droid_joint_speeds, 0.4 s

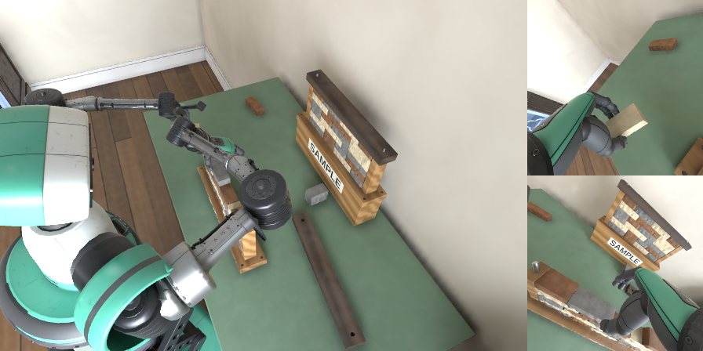R joints 105 13 -99 102 65 -95 115, 464 44 1019, 1 3 -100, 90 -43 -1, 69, tips 15 5 124, 23 89 126, 6 90 125, -10 40 61, -22 40 55. L joints 80 61 -85 103 44 -84 92, 537 330 937, -1 0 -100, -70 -71 1, 38, tips 16 -19 124, 23 -72 125, 6 -72 126, -10 -41 58, -22 -41 53. Torso joints 290. Base. Camera 13 -519 1837, 47 42 -78, 66 -75 0

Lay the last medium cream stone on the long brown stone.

[0.05, 0.71, -0.10, 0.45, -0.10, 0.11, -0.17, 0.22, 0.000, 0.000, 0.000, 0.002, 0.000, 0.000, 0.003, -0.003, 0.000, 0.000, -0.001, 0.004, 0.002, -0.005, 0.010, 0.32, -0.15, 0.11, 0.12, 0.29, -0.01, -0.56, 0.76, 0.000, 0.000, 0.000, 0.000, 0.000, 0.000, 0.000, 0.000, 0.000, 0.000, -0.002, -0.003, -0.001, -0.002, -0.004, -0.001, 0.000, 0.000, 0.000]
